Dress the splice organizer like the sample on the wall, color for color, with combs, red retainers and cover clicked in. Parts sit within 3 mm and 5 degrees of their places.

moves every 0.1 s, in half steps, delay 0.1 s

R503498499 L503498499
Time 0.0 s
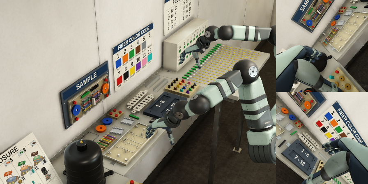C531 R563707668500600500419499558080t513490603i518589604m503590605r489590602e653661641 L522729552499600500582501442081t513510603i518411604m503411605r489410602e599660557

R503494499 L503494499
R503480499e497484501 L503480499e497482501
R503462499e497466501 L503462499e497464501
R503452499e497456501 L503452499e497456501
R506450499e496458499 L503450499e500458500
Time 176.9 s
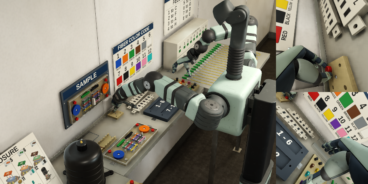C531 R559748719499600500415500553080t513490603i518589604m503590605r489590602e644680719 L466786691462592507497507400006t511475605i513450605m505463562r492466555e518703617

hold
L502498497t503488497m500500497r500500498
L502494497t503489497r500500498
L501488496t503490498i502510497m500500497r500500498
L502478494t502494498i501506498r500500498
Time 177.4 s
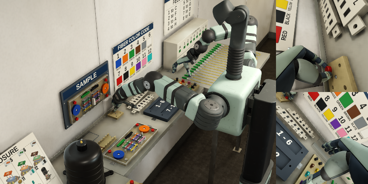C531 R559748719500600500415500553080t513490603i518589604m503590605r489590602e644680719 L466786691462592507497507400005t512474604i513451605m505463557r492466551e518702617

L505466482t501495499i501505499m500500498r500499498
L508460462
L513468434500498500500
L516480410500496500500i500505498
L518490400500496500500t500493498i500506498m500500501
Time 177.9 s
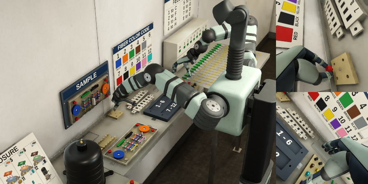C531 R559748719499600500415500553080t513490603i518589604m503590605r489590602e644680719 L468778681462592507498507400006t513475605i514450606m505463555r492465549e519686612

L520496398500494500500t501492498i501507498
L520500398t501494498i501505498
L520500398498496499500
L520500398498494499500
L520498398500494500500t500494499r500500501
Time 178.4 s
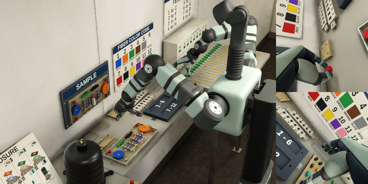C531 R559748719499600500415500553080t513490603i518589604m503590605r489590602e644680719 L473777653462592505503507400006t513475604i513450605m505463556r492465549e518674602

L520500398500494500500
L520500398500494500500
L520500398500494500500
L520500398500494500500
L520500398500494500500
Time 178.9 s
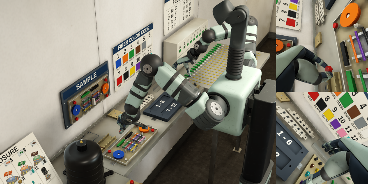C531 R559748719499600500415500553080t513490603i518589604m503590605r489590602e644680719 L478777626461592503509507401006t512475605i513450605m505463556r492465550e513669587

L518500397
L520500398500496500500
L520502401500496500500
L517506413500496500500
L514512428
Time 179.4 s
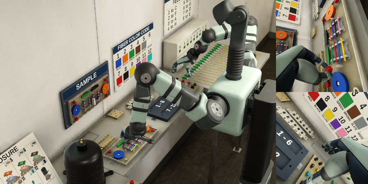C531 R559748719499600500415500553080t513490603i518589604m503590605r489590602e644680719 L483778599460592501513507401006t512475605i513450605m505463556r492465550e509670566

L509516453
L507518476
L503514492498498499500
L501508498
L502502501500500500500
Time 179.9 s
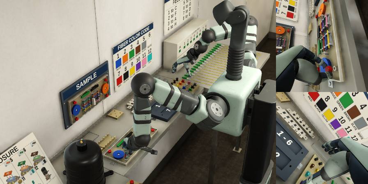C531 R559748719500600500415500553080t513490603i518589604m503590605r489590602e644680719 L485782590461592500515506401006t512475605i513450605m505463556r492465550e506673560

hold
hold
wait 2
L501498498
L501498498501500498500
L498500499501500496500
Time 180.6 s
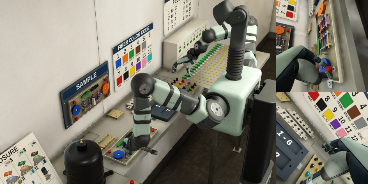C531 R559748719500600500415500553080t513490603i518589604m503590605r489590602e644680719 L485782590461592500515506401006t512475605i513450605m505463556r492465550e506673560

L498502499501500496500
L501504498
L501506498501500498500
L501508498
L501506498i501504499
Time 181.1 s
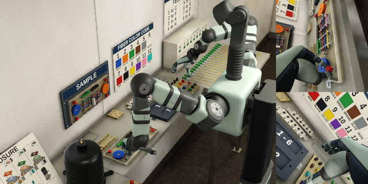C531 R559748719500600500415500553080t513490603i518589604m503590605r489590602e644680719 L484784590464593501515506401006t512475605i513450605m505463556r492465550e506675560

L501504498
hold
hold
hold
hold
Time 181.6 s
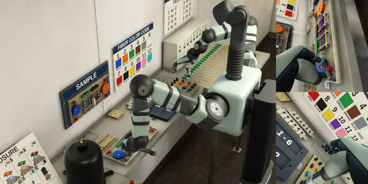C531 R559748719500600500415500553080t513490603i518589604m503590605r489590602e644680719 L484785590464593501515506401005t512474605i514449606m505463556r492465550e505675560

hold
L503502499
hold
hold
hold
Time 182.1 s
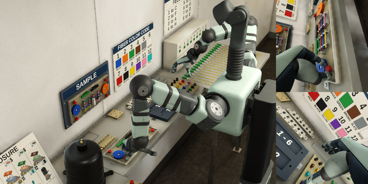C531 R559748719500600500415500553080t513490603i518589604m503590605r489590602e644680719 L484785590464593501515506401005t512474605i514449606m505463556r492465550e505676560

Lt501497499i500503499
Lt501500500i500501500
Lt500501500i500499500
Lt500501500i500499500
Lt500501500i500499500
Lt500501500i500498500
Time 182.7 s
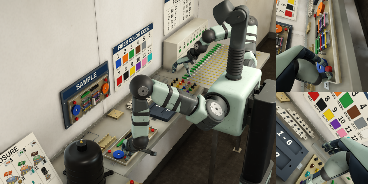C531 R559748719500600500415500553080t513490603i518589604m503590605r489590602e644680719 L484785590464593501515506401008t512475605i514448606m505463556r492465550e505676560

Lt500504500i500496500
Li500496500
Lt500502500i499497500m500500502r500501503
Lt501500500r500501504
Lr500501504
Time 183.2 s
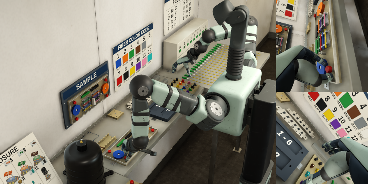C531 R559748719500600500415500553080t513490603i518589604m503590605r489590602e644680719 L484785590464593501515506401013t512478605i513444606m505463557r492466551e505676560

Lm500500502r500500503
hold
Lm500500502r500500501
Lm500500502
L501490498t500502500i500498500
L500478500t500506500i500494500m500500502
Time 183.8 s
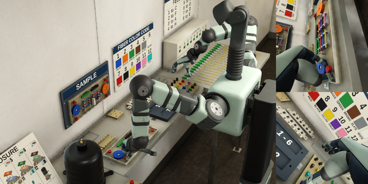C531 R559748719500600500415500553080t513490603i518589604m503590605r489590602e644680719 L484784590464593501515506401013t513478605i513443606m505463561r492466555e505675560

L486474510501494498500t500509500i500491500
L462480525503486495500t500510500i500490500
L440488540506478492500
L428494548506470487500
L425496549506466487500
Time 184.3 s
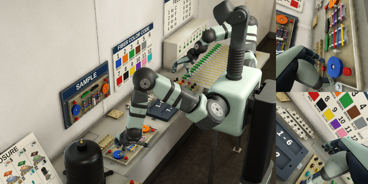C531 R559748719500600500415500553080t513490603i518589604m503590605r489590602e644680719 L473780598470595499530508405029t512489605i513432606m505463562r492466555e508671569

L429496546508464488500
L435496544508464488500
L436498542509466487500
L435498541509466487500
L435498541508464488500
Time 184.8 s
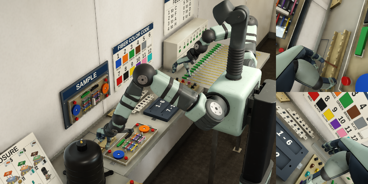C531 R559748719499600500415500553080t513490603i518589604m503590605r489590602e644680719 L454780611483598498560509420030t512489605i513432606m505463562r492466555e507674579

L434498542506466487500
L430500545507466486500
L430502545508468488500
L435506541506472492500
L450510532504480493500
